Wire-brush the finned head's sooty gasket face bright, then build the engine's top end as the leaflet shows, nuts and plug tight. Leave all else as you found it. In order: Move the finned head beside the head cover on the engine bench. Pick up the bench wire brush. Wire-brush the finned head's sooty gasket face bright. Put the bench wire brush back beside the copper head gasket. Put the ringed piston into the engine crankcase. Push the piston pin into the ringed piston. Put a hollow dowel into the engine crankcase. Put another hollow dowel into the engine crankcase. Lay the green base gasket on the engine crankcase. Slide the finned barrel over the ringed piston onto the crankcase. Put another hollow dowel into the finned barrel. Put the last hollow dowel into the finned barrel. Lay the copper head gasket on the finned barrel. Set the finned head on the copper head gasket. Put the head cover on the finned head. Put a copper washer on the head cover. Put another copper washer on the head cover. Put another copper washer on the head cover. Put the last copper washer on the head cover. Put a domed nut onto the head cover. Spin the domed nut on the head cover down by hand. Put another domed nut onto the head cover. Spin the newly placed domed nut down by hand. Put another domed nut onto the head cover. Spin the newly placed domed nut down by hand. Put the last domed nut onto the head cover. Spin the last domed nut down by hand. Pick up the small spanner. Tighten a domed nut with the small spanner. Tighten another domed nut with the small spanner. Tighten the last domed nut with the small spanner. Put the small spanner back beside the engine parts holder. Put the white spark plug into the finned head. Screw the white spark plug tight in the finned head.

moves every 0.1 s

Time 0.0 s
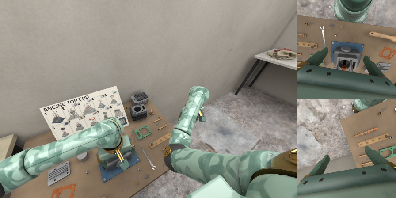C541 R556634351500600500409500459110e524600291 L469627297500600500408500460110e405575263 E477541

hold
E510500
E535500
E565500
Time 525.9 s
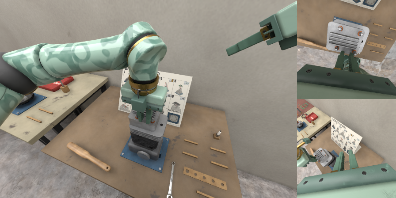C541 R555525331459571558581500558015e629519260 L496570306500600500594500466016e425526303 E500541

L505500502
L505500511
L499500509
L497500502
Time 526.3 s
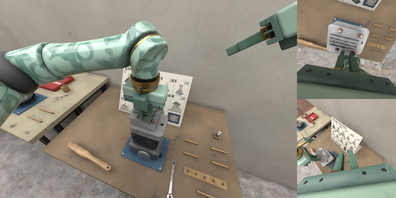C541 R555525331459571558581500558015e629519260 L497570308500600499594500466016e426526303 E500541

L499500492
L502499491
L505500502
L504500511
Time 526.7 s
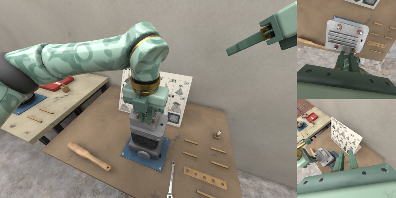C541 R555524331459571558581499558015e629519261 L497570307499600499594500466014e426526304 E500541

L499500509
L497500501
L498500491
L502499491
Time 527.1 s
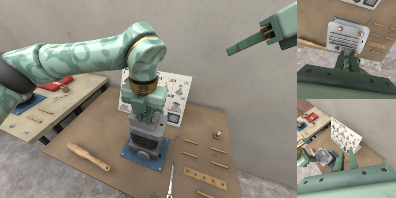C541 R555525331459571558581500558015e629519260 L496570306500600500594500466016e425526303 E500541

L505499503e507504502
L505500511e504502501
L499500508e498502500
L496500502e494501499
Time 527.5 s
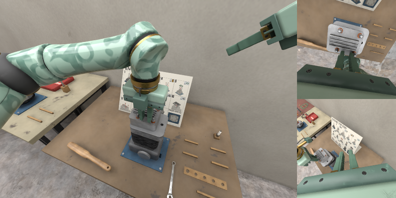C541 R555525331459571558581500558015e629519260 L497570308500600499594500466016e426527303 E500541

L498500492
L502499491
L505499502
L505500511
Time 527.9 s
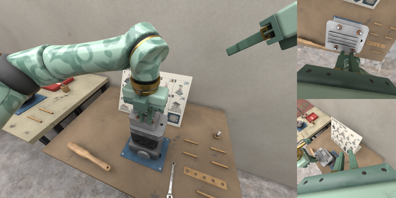C541 R555524331459571558581500558015e629519261 L497570307499600499594500466014e426527304 E500541

L499500508
L496500501
L498499491
L502499491
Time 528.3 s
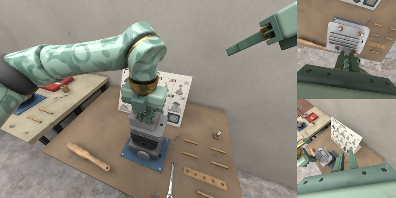C541 R555525331459571558581500558015e629519260 L496570306500600500594500466016e425527303 E500541

L505499502
L504500511
L499500509
L497500502
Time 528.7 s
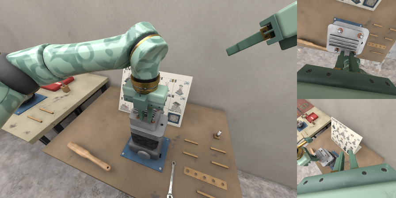C541 R555525331459571558581500558015e629519260 L497571308500600499594500466016e426527303 E500541

L498500492
L501499491
L505499502
L505500510
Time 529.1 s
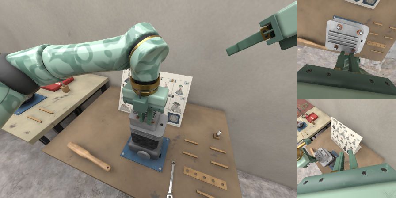C541 R555524331459571558581500558015e629519261 L497570307499600499594500466014e426527304 E500541

L499500509
L497500501
L498499492
L502499491
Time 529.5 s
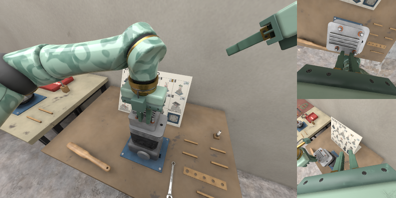C541 R555525331459571558581500558015e629519260 L496570306500600500594500466016e425527303 E500541

L505500502
L505500511
L499500509
L496500502
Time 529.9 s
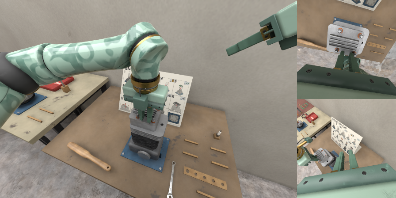C541 R555525331459571558581500558015e629519260 L497571308500600499594500466016e426526303 E500541

L499500492
L501499489
L501499492
hold
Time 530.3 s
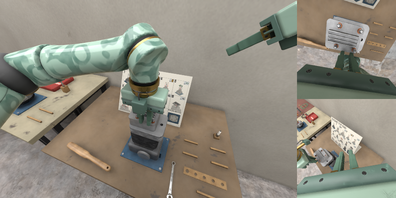C541 R555525331459571558581500558015e629519260 L497570305500600500594500466016e425527303 E500541

hold
hold
L503500508
L505500514
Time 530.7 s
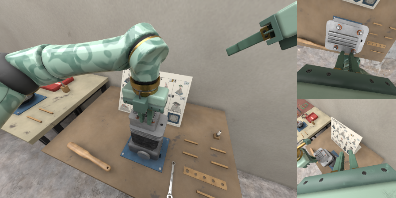C541 R555525331459571558581500558015e629519260 L497571306500600499594500466015e426527304 E500541

L500500509
L496500503
L497499493
L501499490
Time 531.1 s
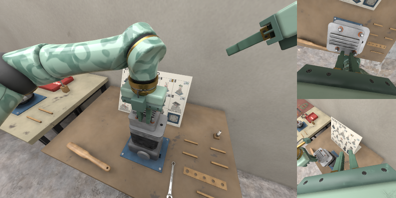C541 R555525331459571558581500558015e629519260 L496570306500600500594500466016e424527303 E500541

L505499499
L506500510
L500500510
L497500504
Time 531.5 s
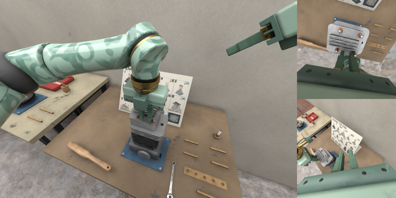C541 R555525331459571558581500558015e629519260 L497571308500600499594500466016e426526303 E500541

L498500493
L501499490
L504499500
L505500510
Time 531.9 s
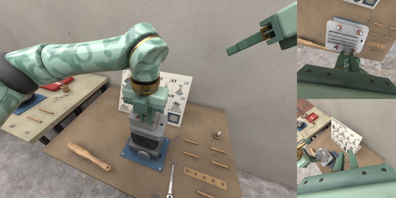C541 R555524331459571558581500558015e629519261 L497571306500600499594500466015e426526304 E500541

L500500509
L497500503
L498500493
L501499490
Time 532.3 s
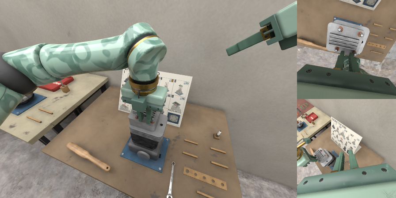C541 R555525331459571558581500558015e629519260 L496571306500600500594500466016e425526303 E500541

L504499499
L505500510
L500500510e500505501
L497500503e494505500
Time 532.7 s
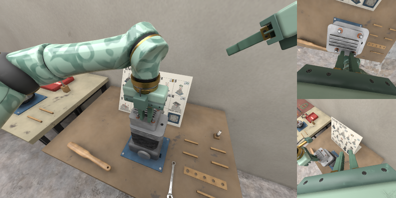C541 R555524331459571558581500558015e629519261 L497570308500600499594500466015e426527304 E500541

L497500493
L501499490
L505499499
L506500510
